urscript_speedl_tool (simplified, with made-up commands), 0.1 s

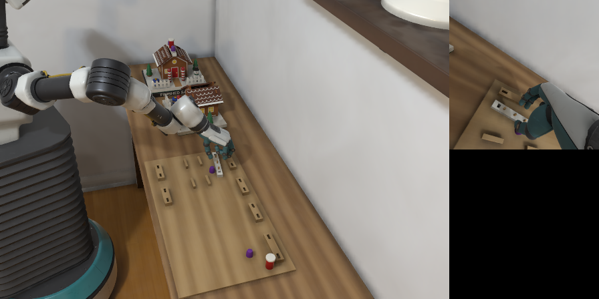R 6 898 1152, 0 100 0, 99 0 13, 31, tips 15 24 124, 24 70 126, 6 70 125, -10 40 66, -22 39 60. Base. Camera 955, 2 60 80, 100 -3 0

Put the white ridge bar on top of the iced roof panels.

speedl(in_tool([-0.003, -0.006, 0.005, 0.00, 0.00, 0.00]), a=5)
rq_move(171)
set_thumb([0.000, 0.000, 0.000])
set_index([0.000, 0.000, 0.000])
set_middle([0.000, 0.000, 0.000])
set_ring([0.000, 0.000, 0.000])
set_little([0.000, 0.000, 0.000])
set_base([0.000, 0.000, 0.00])
